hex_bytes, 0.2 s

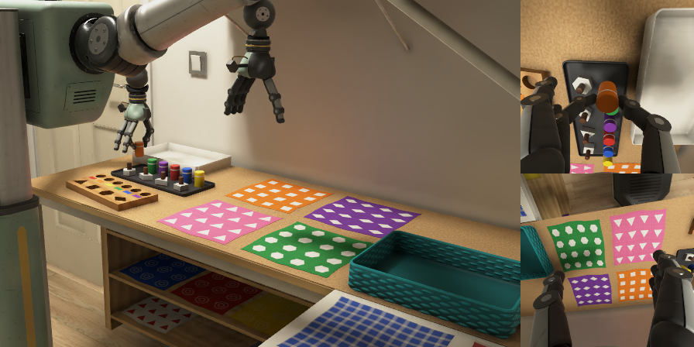R -3 263 1432, -1 100 0, -77 0 64, 126, tips 0 -75 145, 23 74 147, 0 74 147, -23 74 147. L -409 491 2006, 0 100 0, 65 0 76, 27, tips 0 23 145, 23 -79 145, 0 -21 146, -23 -79 145. Base. Camera 1373, 1 28 96, 100 -3 0

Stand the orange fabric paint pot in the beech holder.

8008008008008008000008008008008008008008008008008008008007836BC798800800800E6E800800800800800800800800800800800800800800800
